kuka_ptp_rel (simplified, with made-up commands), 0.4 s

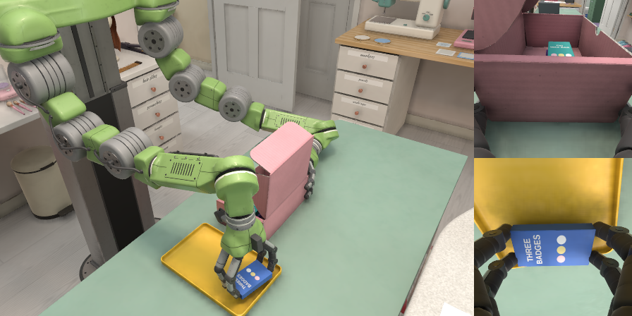R joints -4 33 48 25 40 -122 -32, 679 -162 836, 12 -2 -99, 22 98 0, 83, tips 18 -50 147, 18 49 146, -18 49 147, -18 -50 147. L joints 24 25 32 25 134 -146 46, 568 163 837, -1 -98 -18, -100 0 1, 126, tips 18 80 140, 18 -77 141, -18 -77 143, -18 80 141. Torso joints 587. Base. Camera 1004 -590 1517, -52 64 -57, 79 61 -3

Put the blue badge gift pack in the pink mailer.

R: PTP_REL {A1 0.00, A2 1.23, A3 2.21, A4 -1.60, A5 1.79, A6 -2.95, A7 1.73}
R: GRIP(68.0)
R: SET_thumb({thumb_x 0.0, thumb_y -2.7, thumb_z -0.1})
R: SET_index({index_x 0.0, index_y 1.7, index_z 0.0})
R: SET_middle({middle_x 0.0, middle_y 1.9, middle_z 0.0})
R: SET_ring({ring_x 0.0, ring_y -2.2, ring_z 0.0})
